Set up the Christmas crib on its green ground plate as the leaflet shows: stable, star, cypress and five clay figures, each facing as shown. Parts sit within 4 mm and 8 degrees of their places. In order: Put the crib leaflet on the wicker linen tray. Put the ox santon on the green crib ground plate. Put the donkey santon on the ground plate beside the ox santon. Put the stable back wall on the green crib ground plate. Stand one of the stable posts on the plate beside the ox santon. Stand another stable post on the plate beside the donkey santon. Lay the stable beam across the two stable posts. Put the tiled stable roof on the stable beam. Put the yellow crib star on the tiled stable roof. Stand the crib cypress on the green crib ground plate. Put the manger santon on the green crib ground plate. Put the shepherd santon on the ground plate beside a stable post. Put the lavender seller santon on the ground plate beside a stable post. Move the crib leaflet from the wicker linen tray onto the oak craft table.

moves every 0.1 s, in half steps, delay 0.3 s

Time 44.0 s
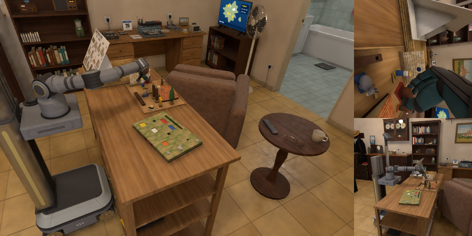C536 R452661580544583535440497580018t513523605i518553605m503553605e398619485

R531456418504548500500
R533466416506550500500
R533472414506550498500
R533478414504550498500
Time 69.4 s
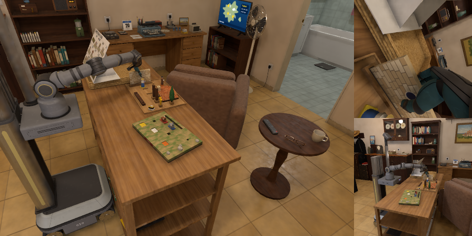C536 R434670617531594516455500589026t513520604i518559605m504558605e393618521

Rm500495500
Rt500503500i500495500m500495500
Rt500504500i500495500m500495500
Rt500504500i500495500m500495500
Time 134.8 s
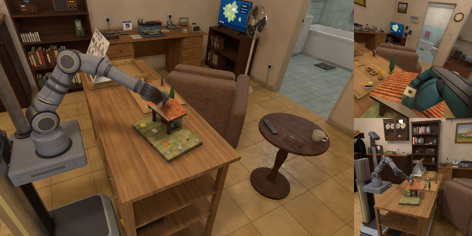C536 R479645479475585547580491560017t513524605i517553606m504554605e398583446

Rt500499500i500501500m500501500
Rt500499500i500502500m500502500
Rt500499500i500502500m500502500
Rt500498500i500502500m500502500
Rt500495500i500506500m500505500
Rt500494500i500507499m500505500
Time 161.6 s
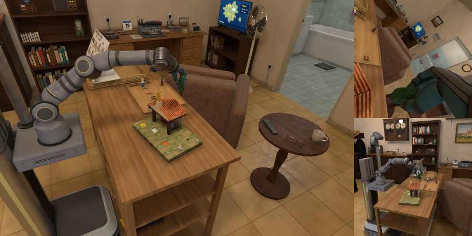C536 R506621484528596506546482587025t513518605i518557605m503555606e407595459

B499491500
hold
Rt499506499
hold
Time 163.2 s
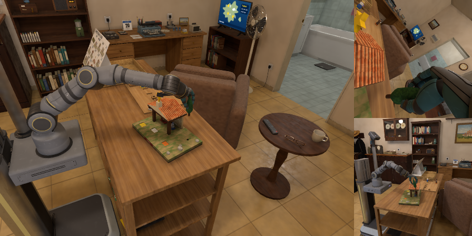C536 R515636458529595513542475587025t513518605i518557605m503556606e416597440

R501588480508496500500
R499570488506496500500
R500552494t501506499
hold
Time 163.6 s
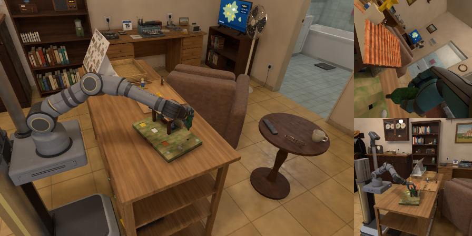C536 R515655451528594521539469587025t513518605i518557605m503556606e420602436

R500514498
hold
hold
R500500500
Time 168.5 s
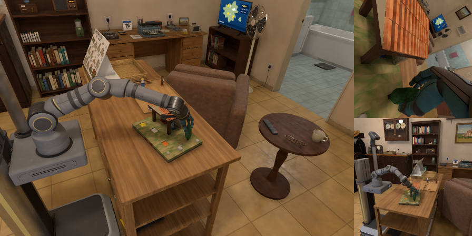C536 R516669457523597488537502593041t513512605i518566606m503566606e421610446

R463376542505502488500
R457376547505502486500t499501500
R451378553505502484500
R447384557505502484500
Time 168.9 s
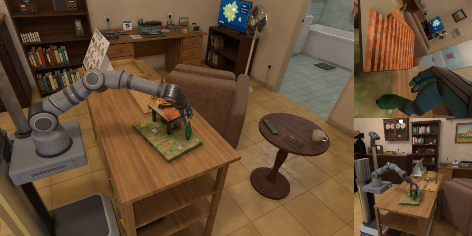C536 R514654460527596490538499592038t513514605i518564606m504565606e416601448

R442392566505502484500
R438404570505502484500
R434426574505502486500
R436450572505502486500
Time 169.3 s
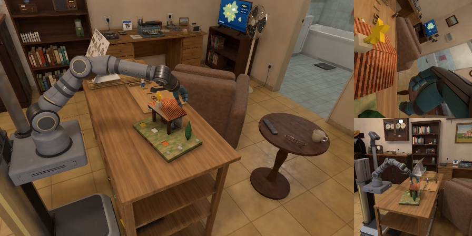C536 R507635469535593492539493592037t513514605i518564606m504565606e405590451

R442476564503502488500
R451496553503502490500
R468504536
hold
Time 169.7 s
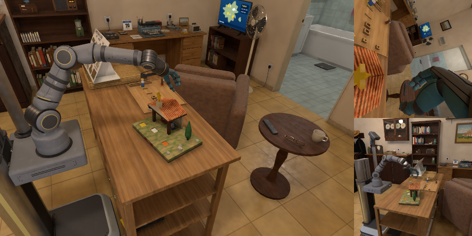C536 R497622480544590494539487591037t512515605i518564606m504565606e391581453

hold
hold
hold
hold
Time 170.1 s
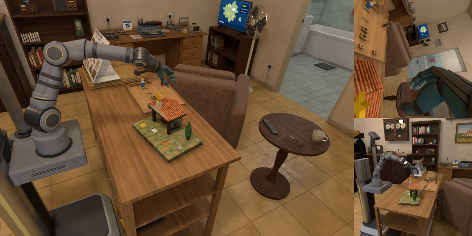C536 R491621487548588495539484591037t512515605i518564606m504565606e384578452

B497508500
B491522500
B485536500
B481546501
B479549501
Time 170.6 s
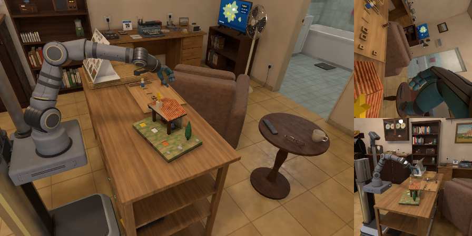C536 R491622488547588495539484591037t512515605i518564606m504565606e383578453

B480547501
B484538500
B490525500
B496511500
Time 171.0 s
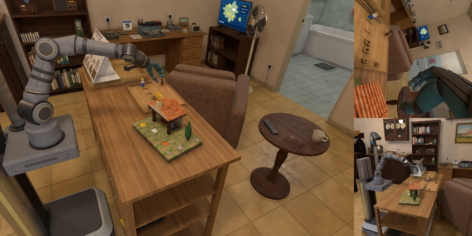C536 R475621501547588495539484591037t512515605i518564606m504565606e368578466

hold
hold
hold
R498500502
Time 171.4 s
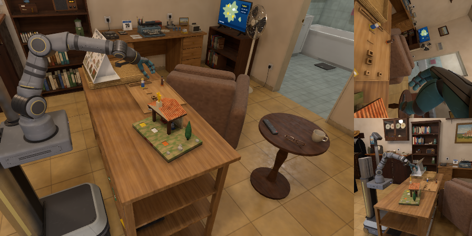C536 R465621510548588495539484591037t512515605i518564606m504565606e359578474

R493510508500500498500
R483522519
R470542534502500494500
R463564546503502492500
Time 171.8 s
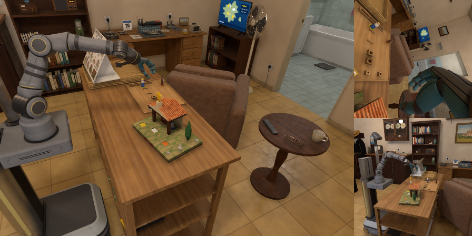C536 R466621510547588495539484591037t512515605i518564606m504565606e359578474

R459586555503502488500
R464604560503502486500
R476614566503502484500
R488618569501502484500e517532551
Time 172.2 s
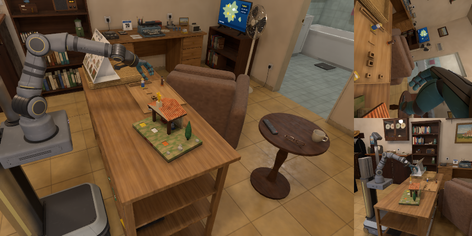C536 R462627514550587496539482590037t512515605i518564606m504565606e356577474

R492622571501504486500e506556594
R490624573501504484500
R488620567501504482500
R487614555503504480500
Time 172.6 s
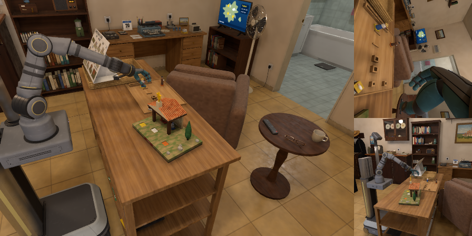C536 R458643525557582497538477590037t512515605i518564606m504564606e357578476

R484600527503502484500
R482582499503502486500
R481558477
R482538469
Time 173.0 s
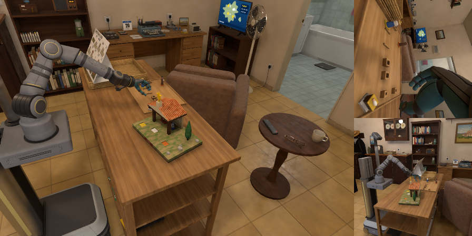C536 R456663536563578496537474589037t512515605i518564606m504564606e354592495

R486522475500500496500
hold
hold
hold
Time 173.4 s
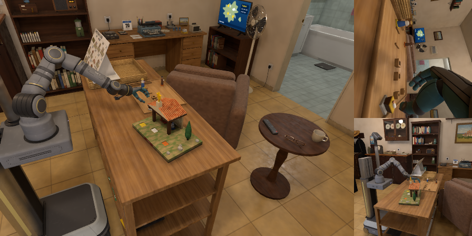C536 R453674535567574496536471589037t512515605i518564606m504564606e350602504

hold
R508510498
R518520495502502502500
R528530494e523532513
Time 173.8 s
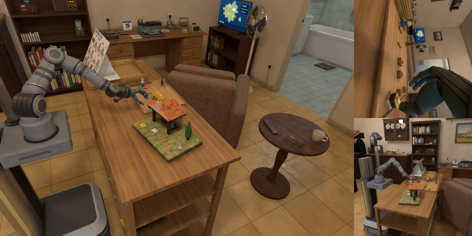C536 R452676533568573496536471589037t512515605i518564606m504564606e349603504

R534536494
R534536496500500500500
R532532496
R528528498
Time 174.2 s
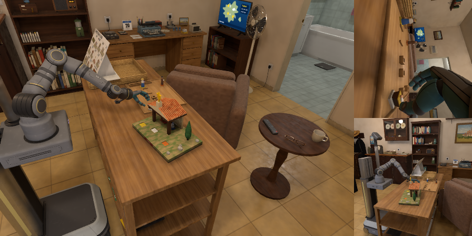C536 R455679532568573496537471588037t512515605i518564606m504564606e351605505

R522522497
R516516497
R512510499
hold
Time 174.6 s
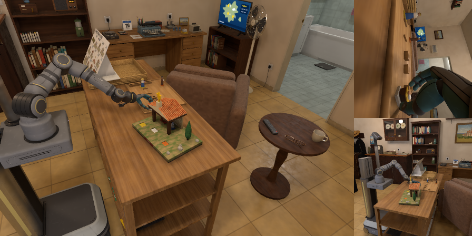C536 R460684532568573496537471588037t512515605i518564606m504564606e355611507

hold
hold
Rt500503500i500496500m500496500
Rt500505500i500494500m500494500
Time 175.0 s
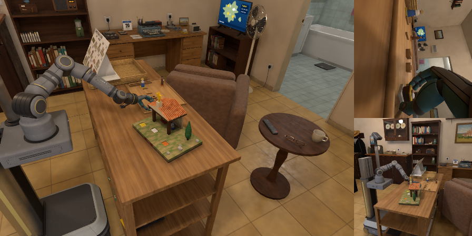C536 R461686532568573496537471588037t512515605i518564606m504564606e357613507

Rt500505500i500494500m500494500
Rt500505500i500494500m500494500
Rt500505500i500494500m500494500
Rt500505500i500494500m500493500
Rt500505499i500493499m500498499
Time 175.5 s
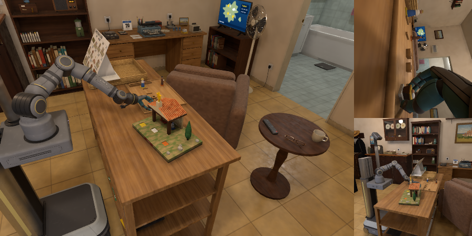C536 R461686532568573496537471588027t513519605i518558606m504559606e358613507

Rt500501500i500493500
Rt501504499i500497499m500496498
Rt501506499
hold
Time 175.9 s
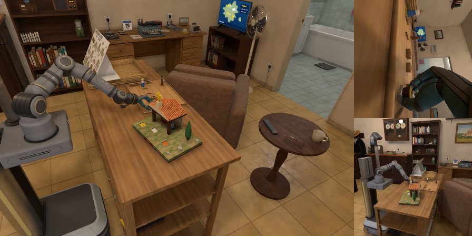C536 R461686532568573496537471588018t512522605i518552606m504555606e358613507

hold
R502488498
R502474498
R502462498
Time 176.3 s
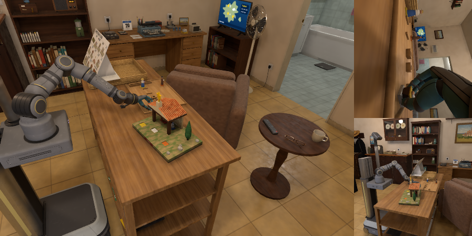C536 R461686532568573496537471588017t512523605i518551605m504554605e358613507

R500458498
R500458498
R500456498
R502454498500502500500
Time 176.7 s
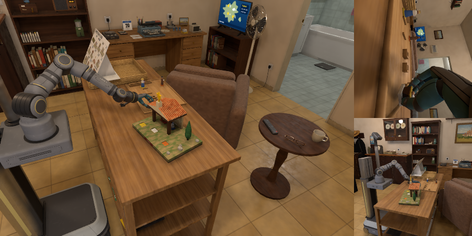C536 R461682532568573496537471588017t513523605i518551605m504554605e357611506

R502450498
R502436498500506498500
R502418496502508498500e479454477
R502406492502510496500t499505499m500497500e474448472
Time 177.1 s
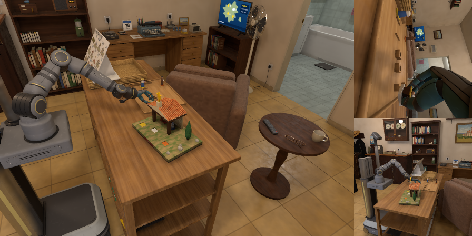C536 R461675532568573496537471588017t513523605i518551605m504554605e356605504

R505400486502512496500e476446465
R505410484502510496500
R507426482500510496500
R505452486
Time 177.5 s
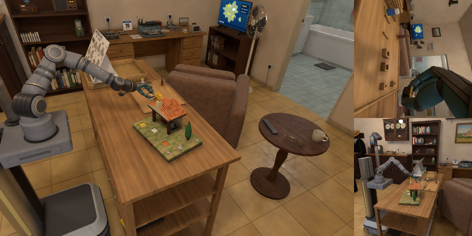C536 R462663531569572493540470586017t513523605i518551605m504554606e354598501

hold
hold
hold
hold
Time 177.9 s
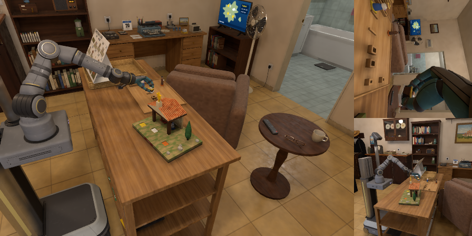C536 R462652529570571490544469584017t513523605i518551605m504554606e351591496

hold
B496500500
B484500500
B470500499
B463501499
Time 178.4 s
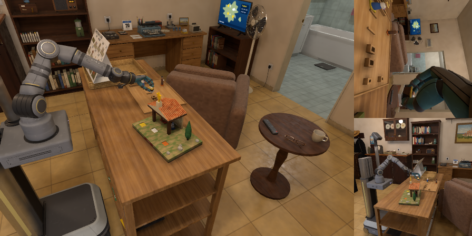C536 R462651529570571490544469584017t513523605i518551605m504554606e351591495

B469501499
B483500500
hold
hold
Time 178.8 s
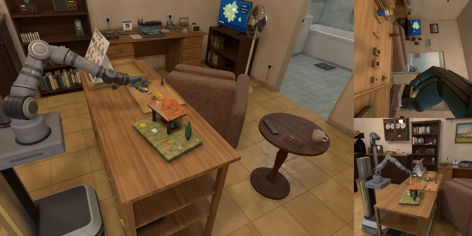C536 R453651524570571490544469584017t513523605i518551605m504554606e341591490

hold
hold
hold
hold
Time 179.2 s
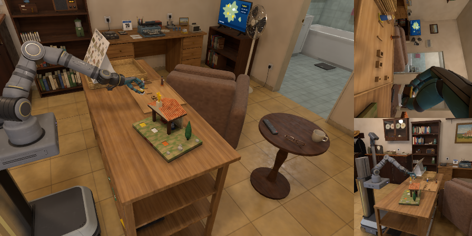C536 R449651522570571490544469584017t513523605i518551605m504554606e337591488

R503484492500502500500
R507466482500504498500
R510442467502506498500
R515428453502510496500
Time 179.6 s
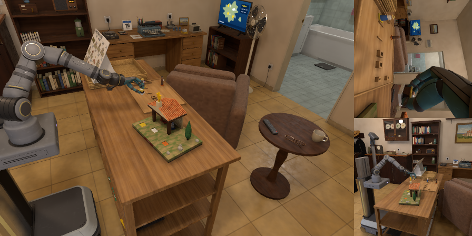C536 R449651522570571490544469584017t513523605i518551605m504554606e337591488

R525428426502514496500
R534440400500516494500
R541462379500518492500
R544482369500520492500
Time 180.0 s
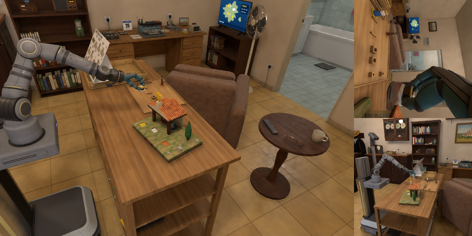C536 R451643517570570487547468582017t513523605i518551605m504554606e337586484

R544508367502520492500e521514511
R544528369502522492500
R539556379500522492500
R535578394499522490500
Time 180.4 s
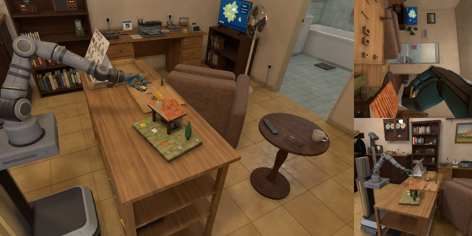C536 R457637498572567481553466577017t513523605i518551605m504554606e338582479

R531602414499522490500
R526618434499520490500
R523628456498520492500
R523630477498518494500
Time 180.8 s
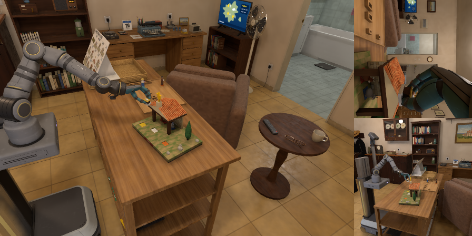C536 R463645480572564472560463571017t513523605i518551605m504554606e344589484

R524620495498516494500e529626548
R524602505500512494500e518614537
R525578512500510496500
R523554515
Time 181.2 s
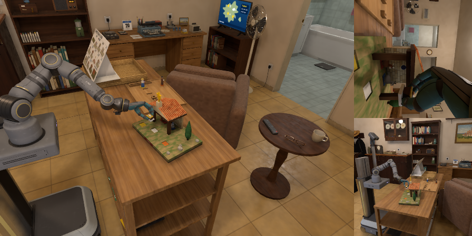C536 R467665473571561464566461564017t513523605i518551605m504554606e352606494

R517532513
hold
hold
hold
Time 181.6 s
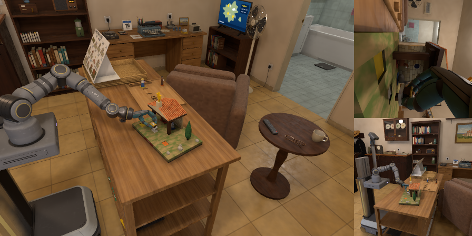C536 R471677475570559461568460561017t513523605i518551605m504554606e355622499

hold
R502498498504500508500
R502496498511500513500
R502494498515498519500
R502494498517498521500
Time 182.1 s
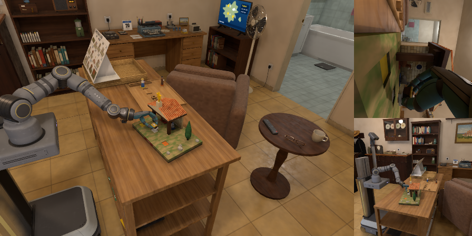C536 R471678476570559460568459561017t513523605i518551605m504554606e355624499

R500500498513498517500
R500508498
R500514498
R500514500
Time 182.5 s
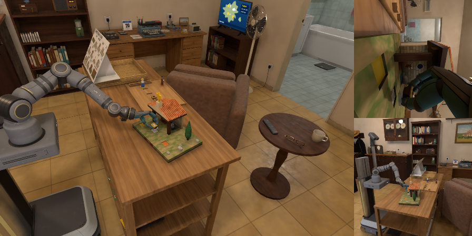C536 R471678475565567465571461559017t513523605i518551605m504554606e358616495

hold
R500506498
R502502492
R501502488498500500500
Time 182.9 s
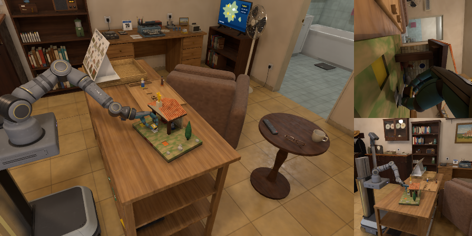C536 R471680475562571467573463558017t513523605i518551605m504554606e360614493

R502504492488500501500
R500506500476500501500
R500508506466500504500
R500510508464500504500
